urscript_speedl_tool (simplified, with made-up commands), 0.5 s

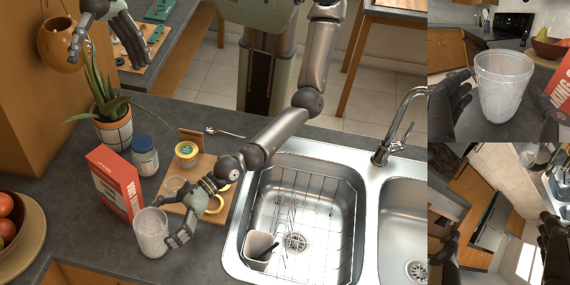R -206 521 698, 14 62 -77, 75 44 49, 126, tips 0 -75 145, 23 74 147, 0 74 147, -23 74 147. L -135 974 585, -75 25 -61, -63 0 78, 94, tips 0 59 146, 23 -53 147, 0 -53 147, -23 -53 147. Base. Camera 1062, 0 74 67, 100 0 0

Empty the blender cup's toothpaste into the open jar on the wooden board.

right: speedl(in_tool([0.000, 0.000, 0.000, 0.00, 0.00, 0.00]), a=5)
right: rq_move(0)
right: set_thumb([0.000, 0.000, 0.000])
right: set_index([0.000, 0.000, 0.000])
right: set_middle([0.000, 0.000, 0.000])
right: set_ring([0.000, 0.000, 0.000])
left: speedl(in_tool([0.000, 0.001, 0.023, 0.00, 0.00, 0.00]), a=5)
left: rq_move(129)
left: set_thumb([0.000, -0.013, 0.000])
left: set_index([0.000, 0.020, -0.001])
left: set_middle([0.000, 0.020, -0.001])
left: set_ring([0.000, 0.020, -0.001])
set_base([0.000, 0.000, 0.000])
